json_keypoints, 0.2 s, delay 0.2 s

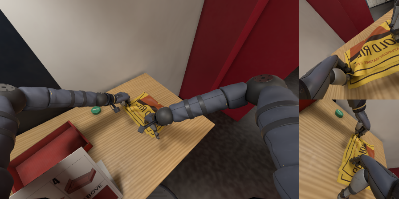R 435 -12 839, -14 -9 -99, 84 52 -17, 96, tips 15 -13 123, 21 106 124, 4 107 126, -13 107 122, -28 104 102. L 617 143 823, 16 -14 -98, -72 66 -21, 0, tips 13 -43 124, 22 -52 126, 2 -49 125, -13 -47 122, -28 -49 109. Base. Head 0 49. Camera 128 0 1440, 66 0 -75, 0 -100 0
{"right": {"points": [452.5, -1.0, 956.7, 386.7, -42.2, 848.4, 483.7, 18.2, 828.6], "thumb": [14.8, -12.6, 122.8], "index": [21.4, 106.2, 124.1], "middle": [3.9, 106.6, 125.5], "ring": [-12.7, 106.9, 121.7], "little": [-28.1, 104.1, 102.4]}, "left": {"points": [598.2, 159.6, 940.6, 609.8, 149.5, 821.2, 624.3, 136.4, 825.4], "thumb": [12.5, -43.2, 123.9], "index": [22.4, -51.9, 126.2], "middle": [1.7, -49.3, 125.0], "ring": [-12.5, -46.7, 121.6], "little": [-28.0, -49.3, 109.4]}, "base": [0.0, 0.0, 0.000], "head": [-0.001, 0.852]}

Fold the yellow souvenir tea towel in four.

{"right": {"points": [452.2, -0.9, 947.9, 386.5, -42.0, 839.6, 483.2, 18.3, 819.8], "thumb": [14.6, -12.6, 122.8], "index": [21.6, 106.0, 124.2], "middle": [4.0, 106.2, 125.5], "ring": [-12.6, 107.0, 121.7], "little": [-28.1, 104.4, 102.5]}, "left": {"points": [598.2, 159.8, 933.4, 609.8, 149.7, 814.0, 624.3, 136.6, 818.2], "thumb": [19.5, -76.9, 105.5], "index": [18.7, -28.5, 115.0], "middle": [4.5, -40.4, 120.1], "little": [-27.9, -49.2, 109.4]}, "head": [-0.001, 0.855]}
